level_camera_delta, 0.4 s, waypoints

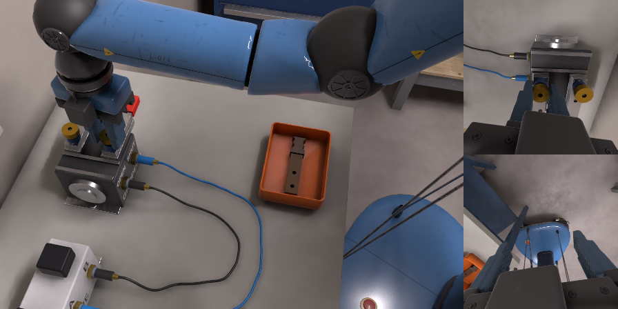R 175 525 815, 0 100 0, 61 0 79, 94. L -180 586 428, 0 100 0, -94 0 34, 24. Base. Camera 721, 1 83 56, 100 -2 0

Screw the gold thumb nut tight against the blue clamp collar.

R500500500 L499499499500602500476 B500500500
